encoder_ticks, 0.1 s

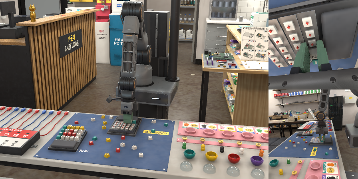R joints -4 32 135 1 13 88, 367 23 32, 0 0 -100, -100 -10 0, 17. Torso joints 462. Base. Camera 1700 434 651, -91 -26 -31, -28 96 0
2000,2413,3582,2058,2196,3048,17,462,0,0,2048

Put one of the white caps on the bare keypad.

2000,2413,3583,2058,2195,3048,32,462,0,0,2048
